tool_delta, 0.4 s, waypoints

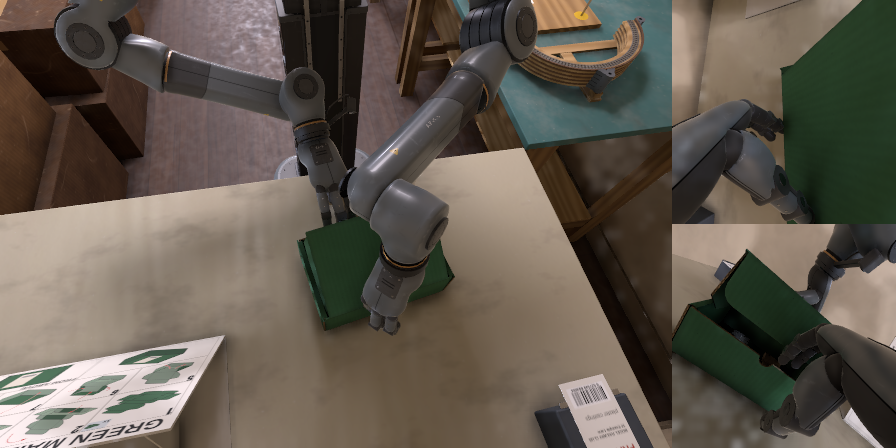R 9 635 363, 11 93 -36, 29 -38 -88, 68, tips 17 7 124, 27 87 125, 6 95 125, -16 87 121. L 102 619 205, 38 88 30, 49 -46 74, 94, tips 16 10 123, 28 -100 125, 6 -102 125, -18 -102 121. Base. Camera 1520, 1 89 46, 100 -1 0

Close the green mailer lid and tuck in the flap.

R500504503501500500496t500500500i500500500m500493500r500500500 L500500501500500501485t501497501i500503500m500500500r500499500 B500500500
